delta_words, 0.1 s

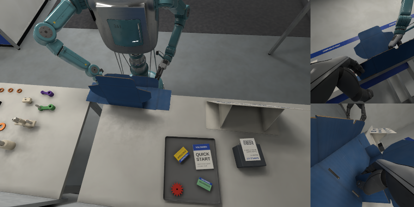R -319 952 524, -7 94 -32, 96 -3 -29, 0, tips 19 47 121, 21 59 125, 5 55 123. L -33 953 678, -45 66 -61, 2 69 73, 54, tips 15 -13 124, 21 -82 125, 4 -81 125. Base. Camera 1791, -4 90 44, 100 5 0

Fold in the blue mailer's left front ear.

R left 6 down 17 away 1 tipaway 1 tipleft 1 open 1t498513494i499483493m500497499 L near 1 tipaway 0 open 1t500500500i500500500m500500500 B500500500
